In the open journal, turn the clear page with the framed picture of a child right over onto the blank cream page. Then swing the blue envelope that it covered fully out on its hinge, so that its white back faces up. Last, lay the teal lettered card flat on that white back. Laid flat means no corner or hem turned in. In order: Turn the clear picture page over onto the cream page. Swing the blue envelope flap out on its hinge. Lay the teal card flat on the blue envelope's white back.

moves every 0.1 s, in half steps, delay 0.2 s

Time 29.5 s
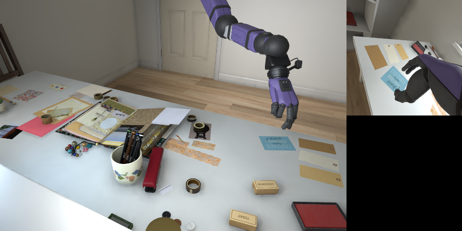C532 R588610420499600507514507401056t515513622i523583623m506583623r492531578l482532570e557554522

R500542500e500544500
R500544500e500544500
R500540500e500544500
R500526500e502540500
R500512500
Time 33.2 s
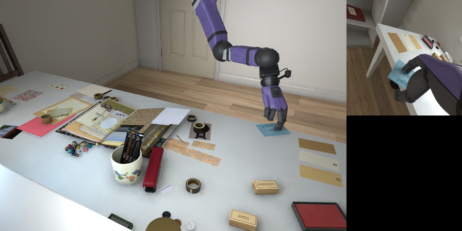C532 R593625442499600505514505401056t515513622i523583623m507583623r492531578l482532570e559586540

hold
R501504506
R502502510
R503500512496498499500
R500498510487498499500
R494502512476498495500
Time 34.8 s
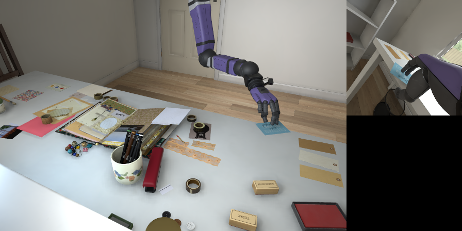C532 R591627447510589455516454413044t515517622i523577623m506576623r491531578l481532570e544604567

R498506500461496493500t500506500i500495500m500495500
R498504499461496493500t500504500i500496500
R499504496461498493500t500507500i500495500m500495500
R499504496463498492500t500504500
R499502496464498494500t500504500i500495500m500495500
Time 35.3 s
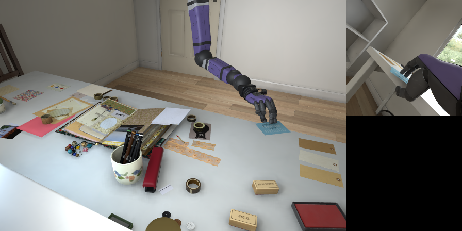C532 R591628446517569430515428432032t515522622i523570623m506569623r492531579l481532571e540606574

R499502494463496492500t500504500
R501502494464496494500t500504500
R501500494476498495500t500504500
R501498498t500502500i500498500m500499500r500500499l501500500
Rt500504499i500497499m500498499r500499497l501500498
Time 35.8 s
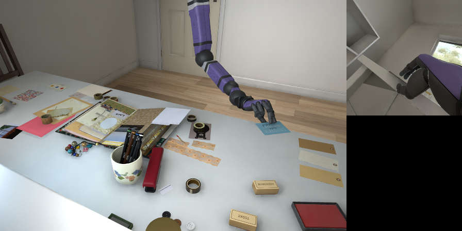C532 R591628445522543413511410458020t515528622i523564623m506563623r492531579l481532571e541605571

Rt499505500i500496499m500496500r500500499l501500500
Ri500497499m500495500
Rt500503500i500499500
Rt500504500m500495500
Rt500504500m500495500
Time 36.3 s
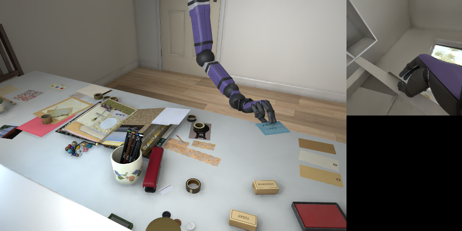C532 R592628444523539411510408462010t515534622i523559622m506559623r492531578l482532570e542605569

Rt500504500i500499500m500495500
Rt500504500m500495500
Rt500504500i500498500m500495500
Rt500505500i500496499m500494500
Rt500505500i500496499
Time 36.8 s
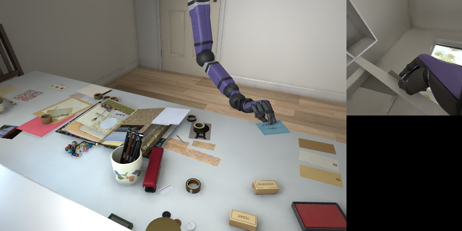C532 R592628444523539411510408462002t515539622i523559622m507553623r492531578l482532570e542605569

Rt500506499i500496499m499497498
Rt500508499i500497499m499497498
R501502498t500503499i500496499
Ri500496499
Rt500502498
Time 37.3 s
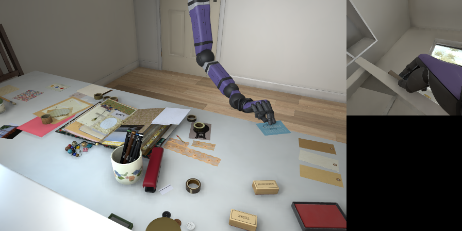C532 R592628444523539411510408462000t515540623i524555621m507554625r492531578l482532570e542605569

Ri500495498
Rt500508497i499498499m499494497
Rt500510497i499498499m499493497r500499496l501500497
Rl501499497
Rr500499496l501499496
